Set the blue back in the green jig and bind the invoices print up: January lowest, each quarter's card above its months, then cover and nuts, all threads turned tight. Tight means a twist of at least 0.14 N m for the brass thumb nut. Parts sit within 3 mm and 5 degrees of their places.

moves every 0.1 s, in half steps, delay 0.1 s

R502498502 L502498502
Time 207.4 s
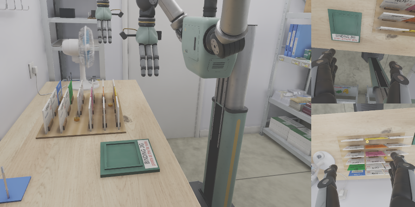C520 R436531566500600500523500403126t500425645i523574647m500574647r477574647e491457620 L492547475500600500477500597126t500576645i523426647m500426647r477426647e559465440

R502500502
R504504502498498498500
R508510499496494496500
R510516497493492495500
R514524495491490491500e475522515
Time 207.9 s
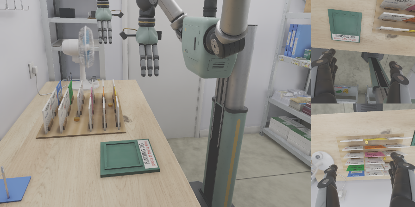C520 R437533566502600498526498403126t500425645i523574647m500574647r477574647e489458622 L492547475500600500477500597126t500576645i523426647m500426647r477426647e559465440

R517528492489486487500e468532521
R521534490486484485500e465538528
R523536490482482486500e465542534
R525536491480480486500e464548540
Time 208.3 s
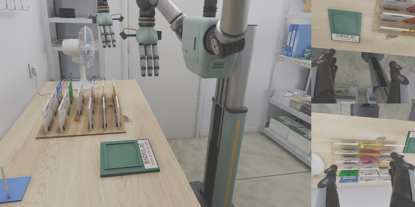C520 R441540563512599490535486407126t500425645i523574647m500574647r477574647e482466629 L492547475500600500477500597126t500576645i523426647m500426647r477426647e559465440

R527536493476480484500e463556546
R529534493472480485500e463564552
R532532495470478485500e468572556
R530530499466480485500e472578559
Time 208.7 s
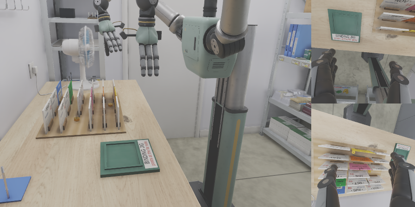C520 R447547561526594476547466418126t500425645i523574647m500574647r477574647e475479640 L492547475500600500477500597126t500576645i523426647m500426647r477426647e559465440

R527526505465482488500e479584567
R525522511463484492500e487588570
R522518518461486494500e498590575
R519514526462490498500e510590573
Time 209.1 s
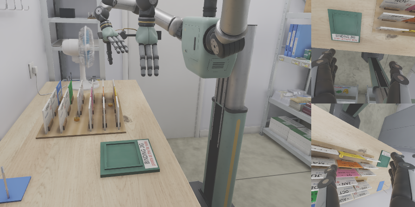C520 R452553561538582457553443437126t500425645i523574647m500574647r477574647e472497656 L492547475500600500477500597126t500576645i523426647m500426647r477426647e559465440

R514514537462492502500e522588578
R511512545462496504500e536582577
R508510553465500508500e548578577
R507512564471502513500e556570575
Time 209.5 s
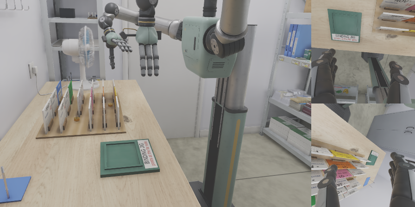C520 R454556569539568437557429458126t500425645i523574647m500574647r477574647e480516673 L492547476500600500477500597126t500576645i523426647m500426647r477426647e559465440

R506512572476506517500e570558571
R506510574480508518500e577542566
R507510582484508522500e585528563
R509510584490508523500e586516553
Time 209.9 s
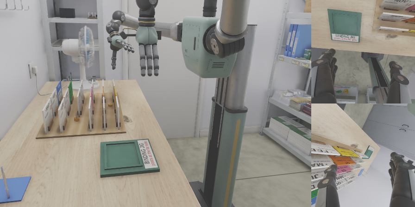C520 R455558585528560425564430468126t500425645i523574647m500574647r477574647e497525689 L492547476500600500477500597126t500576645i523426647m500426647r477426647e559465440

R513508587497510526500e594504550
R517508585505510526500e593488543
R521504582509506527500e588474533
R522500576513504527500e581464524 Le496500500
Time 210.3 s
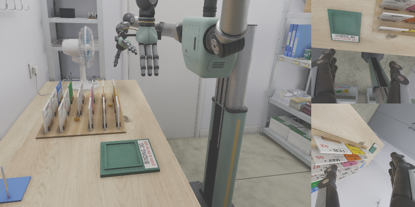C520 R457561604510562423574444464126t500425645i523574647m500574647r477574647e518523699 L492547476500600500477500597126t500576645i523426647m500426647r477426647e558465440

R524500572519502524500e574454514
R527498566522498522500e567442509
R526494560524496522500e561438502
R527492549526494519500e550440495
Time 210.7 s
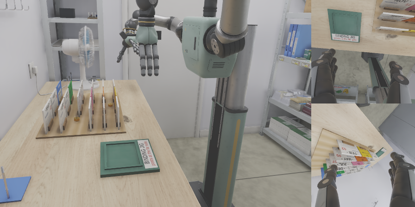C520 R461561619498573432583464458126t500425645i523574647m500574647r477574647e534511702 L492547476500600500477500597126t500576645i523426647m500426647r477426647e558465440

R524490542526490519500e541438490
R524492536528488515500e533436486
R523492530525488511500e526438483
R521492524523488510500e520442480
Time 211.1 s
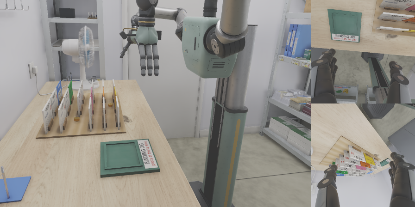C520 R466560629492584447590483459126t500425645i523574647m500574647r477574647e542497699 L492547476500600499477500597126t500576645i523426647m500426647r477426647e558465440

R518492518523488510500e516446480
R517494512521488508500e508452479
R515494508517488504500e504458481
R511494507514490503500e503466486
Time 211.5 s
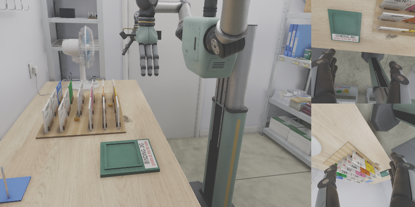C520 R469559633490591460594496466126t500425645i523574647m500574647r477574647e545486695 L492547476500600499477500597126t500576645i523426647m500426647r477426647e558465440

R509496505512492503500e501474488
R509498505508496503500e501482488
R506498503504498502500
hold
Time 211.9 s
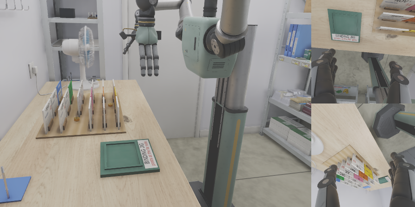C520 R470558634490594467596500471126t500425645i523574647m500574647r477574647e546482692 L492547476500600500477500597126t500576645i523426647m500426647r477426647e558465440

hold
hold
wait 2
R504496498
R506496497
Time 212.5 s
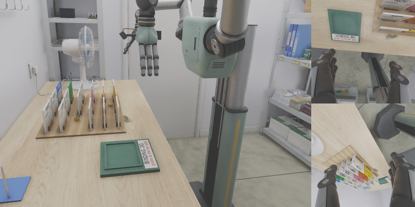C520 R470558634490594467596500471126t500425645i523574647m500574647r477574647e546482692 L492547476500600500477500597126t500576645i523426647m500426647r477426647e558465440

hold
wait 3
L502498498
L503498494500498502500
L505496487502494502500
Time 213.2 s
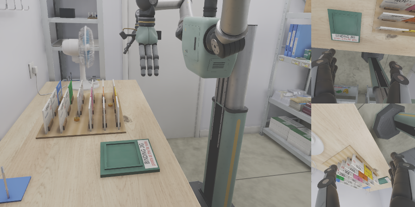C520 R471558634490594467596500471126t500425645i523574647m500574647r477574647e546482692 L492547475500600500477500597126t500576645i523426647m500426647r477426647e559466439

L504494481502492504500e517502494
L503494476502492504500e523500494
L505494473504490504500e527504491
L507492469507488505500e531510487
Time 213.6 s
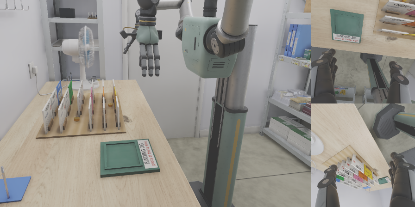C520 R471558634490594467596500471126t500425645i523574647m500574647r477574647e546482692 L492546471497600501472498596126t500576645i523426647m500426647r477426647e563466438

L508492463507486507500e535514484
L510494461507484507500e537516484
L510494459509482507500e539518484
L512496459511482507500e540522482
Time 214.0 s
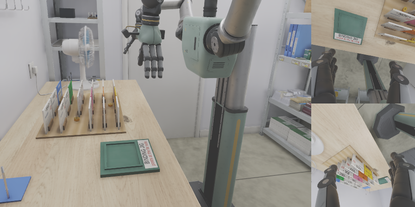C520 R471558634490594467596500471126t500425645i523574647m500574647r477574647e546482692 L494545463492599507461491592126t500576645i523426647m500426647r477426647e572470434

L512500457511482507500e544528479
L514502458513482509500e544534479
L514506458515482508500e546540477
L512510461517482508500e542544477
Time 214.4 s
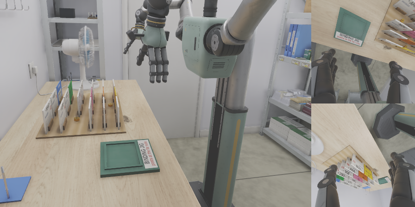C520 R471558634490594467596500471126t500425645i523574647m500574647r477574647e546482692 L496545454484598515450479584126t500576645i523426647m500426647r477426647e583478429

L511516467519482508500e540548478
L509520471519484508500e538556476
L508524477521486508500e530562477
L503530486523488508500e524566477
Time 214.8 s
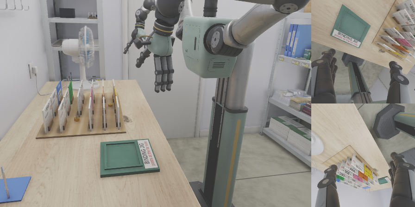C520 R471558634490594467596500471126t500425645i523574647m500574647r477574647e546482692 L498549447475593527442464573126t500576645i523426647m500426647r477426647e591491424

L497532494523490506500e516566478
L492536503525492505500e508570479
L487538511525496505500e500574480
L480538520523498506500e490576481
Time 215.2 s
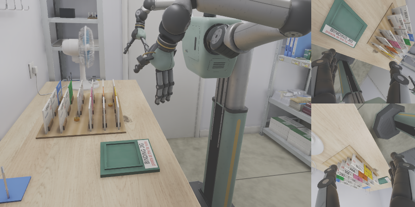C520 R471558634490594467596500471126t500425645i523574647m500574647r477574647e546482692 L496556447468585542439448560126t500576645i523426647m500426647r477426647e593506419

L475540533523502504500e478572482
L470538543522504502500e466568483
L465536552520508502500e457566488
L462530558518510502500e451562491
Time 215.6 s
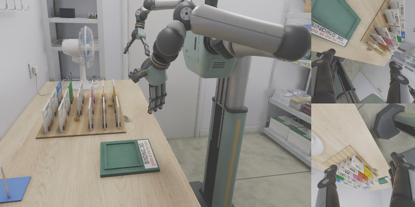C520 R471558634490594467596500471126t500425645i523574647m500574647r477574647e546482692 L489565454467576556442437551126t500576645i523426647m500426647r477426647e586521416

L461530566516514500500e439552494
L459522573512516501500e431538497
L460518581510518501500e423530498
L466516580506520499500e422522504
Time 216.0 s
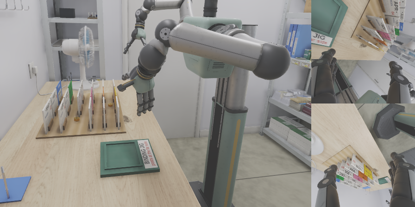C520 R471558634490594467596500471126t500425645i523574647m500574647r477574647e546482692 L480571469474569568448431550126t500576645i523426647m500426647r477426647e572531415

L468512578502520498500e416514509
L470510578498522498500e413500513
L475510571494520499500e419488515
L479508567492520499500e423476518
